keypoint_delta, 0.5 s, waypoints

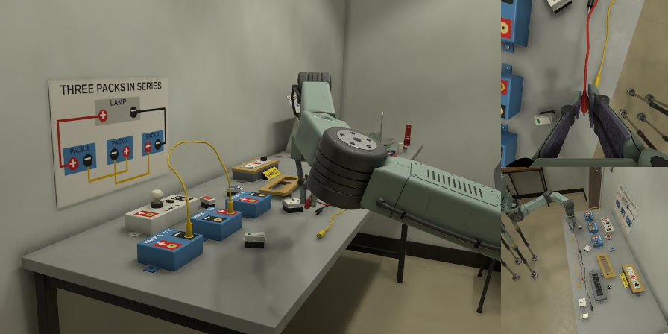R 139 288 1026, 2 99 11, 98 1 -21, 11. Base. Camera 388, 0 21 98, 100 -2 0

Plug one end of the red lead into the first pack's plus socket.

R482460407486480563464479585 B500500500
